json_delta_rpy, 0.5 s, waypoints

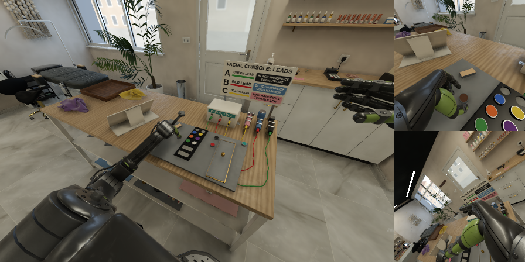R 430 -94 461, -2 99 -10, 99 4 10, 96, tips 15 -12 123, 21 106 124, 4 106 125, -13 107 122, -28 104 102. L 543 436 55, 49 -16 -86, -33 -95 0, 25, tips 15 -19 124, 15 -75 126, 7 -43 74, -9 -40 66, -21 -39 59. Base. Camera 96 44 571, 66 38 -65, 50 -87 0

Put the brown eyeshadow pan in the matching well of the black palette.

{"right": {"position": {"x": -0.1, "y": 0.0, "z": 0.1}, "rotation": {"roll": 0.1, "pitch": 0.0, "yaw": 0.0}}, "left": {"position": {"x": 2.0, "y": -0.9, "z": -6.3}, "rotation": {"roll": 0.0, "pitch": 0.1, "yaw": 0.0}, "thumb": {"thumb_x": 0.2, "thumb_y": 0.0, "thumb_z": 0.7}, "index": {"index_x": 0.0, "index_y": -0.1, "index_z": 0.0}, "middle": {"middle_x": -0.1, "middle_y": -0.1, "middle_z": -0.6}, "ring": {"ring_x": 0.0, "ring_y": 0.0, "ring_z": 0.2}, "little": {"little_x": 0.2, "little_y": 0.0, "little_z": 0.0}}, "base": {"forward": -0.1, "left": -0.1, "turn_left": 0.0}}
